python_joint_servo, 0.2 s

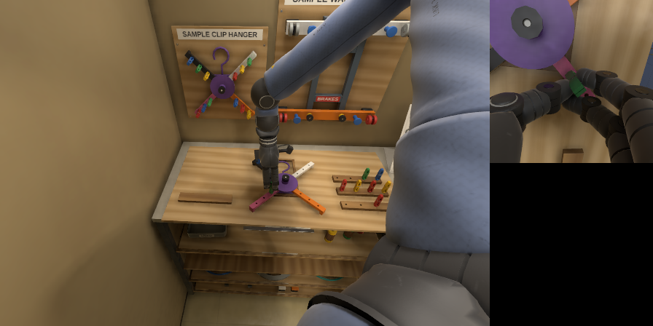R joints -48 135 17 118 -48 16 -3, 591 -460 899, -18 0 -98, -84 52 15, 0, tips 0 -9 175, 15 14 179, -15 -1 173. Torso joints 723. Base. Head -32 41. Camera 139 -65 1546, 63 -39 -67, -53 -85 0
arm.servo_j([-0.842, 2.348, 0.290, 2.056, -0.844, 0.277, -0.052])
arm.gripper.move(0.000)
arm.move_thumb(0.000, -0.009, 0.175)
arm.move_index(0.015, 0.014, 0.179)
arm.move_middle(-0.015, -0.001, 0.173)
torso.move(0.723)
base.move(0.000, 0.000, 0.000)
head.move(-0.562, 0.720)

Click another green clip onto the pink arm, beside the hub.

arm.servo_j([-0.867, 2.346, 0.290, 2.047, -0.829, 0.262, -0.054])
arm.move_thumb(0.000, 0.018, 0.159)
arm.move_index(0.015, -0.018, 0.162)
arm.move_middle(-0.015, -0.014, 0.166)
